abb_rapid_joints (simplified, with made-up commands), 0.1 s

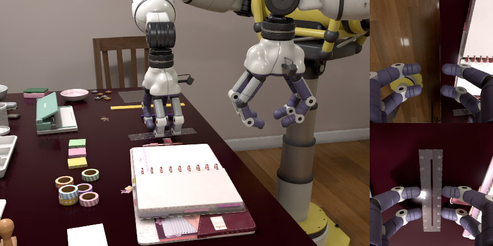R joints 103 13 -118 81 -72 68 172, 757 -66 755, -1 0 -100, 36 93 0, 47, tips 29 -37 211, 29 36 211, -29 36 211, -29 -36 211. L joints 110 45 -110 99 -74 81 19, 700 341 889, -3 -4 -100, 86 -51 0, 48, tips 29 36 211, 29 -37 210, -29 -37 210, -29 37 210. Torso joints 544. Camera 1571 991 1267, -62 -71 -34, -76 65 1
T_ROB_R: MoveAbsJ [102.8,12.7,-117.8,80.5,-72.3,68.4,172.2], v10, fine, tool0;
T_ROB_R: g_MoveTo 47.4;
T_ROB_R: Set_thumb [29.5,-36.7,210.7];
T_ROB_R: Set_index [29.5,36.3,210.7];
T_ROB_R: Set_middle [-29.5,36.3,210.7];
T_ROB_R: Set_ring [-29.5,-36.2,210.7];
T_ROB_L: MoveAbsJ [110.1,45.3,-110.2,99.3,-74.3,81.4,19.4], v10, fine, tool0;
T_ROB_L: g_MoveTo 47.6;
T_ROB_L: Set_thumb [29.5,36.4,210.8];
T_ROB_L: Set_index [29.5,-36.7,210.4];
T_ROB_L: Set_middle [-29.5,-36.7,210.4];
T_ROB_L: Set_ring [-29.5,36.6,210.2];
Set_torso [544.5];

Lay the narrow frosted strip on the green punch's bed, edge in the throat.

T_ROB_R: MoveAbsJ [102.4,12.7,-118.1,80.6,-72.9,67.7,172.5], v60, fine, tool0;
T_ROB_R: g_MoveTo 47.5;
T_ROB_R: Set_index [29.5,36.6,210.3];
T_ROB_R: Set_middle [-29.5,36.6,210.3];
T_ROB_R: Set_ring [-29.5,-37.1,210.7];
T_ROB_L: g_MoveTo 47.8;
T_ROB_L: Set_thumb [29.5,36.5,210.7];
T_ROB_L: Set_index [29.5,-36.7,210.7];
T_ROB_L: Set_middle [-29.5,-36.7,210.7];
T_ROB_L: Set_ring [-29.5,36.5,210.5];
